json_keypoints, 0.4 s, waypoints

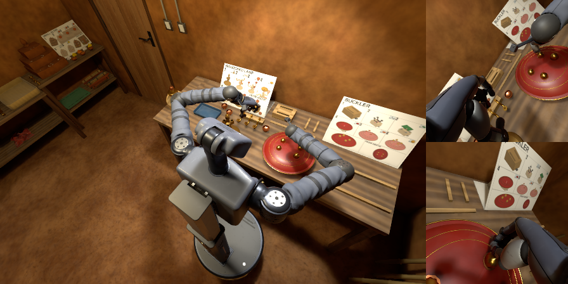R 612 -173 106, 6 0 -100, 74 -67 4, 0, tips 20 50 118, 22 56 126, 5 49 122, -10 43 56, -22 41 51. L 490 129 312, 0 0 -100, -89 45 0, 29, tips 16 -17 107, 17 -77 108, 6 -44 74, -10 -40 66, -21 -39 60. Base. Camera -213 -275 1165, 41 44 -80, 60 -79 -12
{"right": {"points": [605.2, -172.4, 226.0, 604.5, -166.0, 105.7, 619.4, -179.4, 106.6], "thumb": [20.5, 49.6, 117.8], "index": [22.1, 56.4, 125.5], "middle": [5.1, 49.2, 122.0], "ring": [-10.0, 43.2, 55.9], "little": [-21.8, 41.5, 51.2]}, "left": {"points": [490.3, 129.7, 431.9, 468.5, 140.4, 311.9, 512.1, 118.6, 311.9], "thumb": [15.9, -16.7, 106.6], "index": [16.6, -77.4, 108.1], "middle": [6.3, -43.5, 74.3], "ring": [-9.6, -40.1, 66.1], "little": [-21.4, -38.7, 59.7]}, "base": [0.0, 0.0, 0.000]}

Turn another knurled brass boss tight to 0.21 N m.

{"right": {"points": [604.0, -170.2, 224.7, 600.3, -162.0, 104.4, 618.8, -178.6, 105.3], "thumb": [15.5, 33.1, 120.5], "index": [23.9, 63.8, 127.0], "middle": [6.2, 60.7, 124.4], "ring": [-10.0, 41.5, 59.3], "little": [-21.8, 41.0, 53.4]}, "left": {"points": [489.4, 130.3, 431.5, 468.1, 140.8, 311.4, 511.6, 118.8, 311.7], "thumb": [15.9, -15.8, 107.0], "index": [16.6, -77.4, 108.0], "middle": [6.3, -43.5, 74.4], "ring": [-9.6, -40.2, 66.2], "little": [-21.3, -38.7, 59.8]}, "base": [0.2, 0.0, 0.000]}
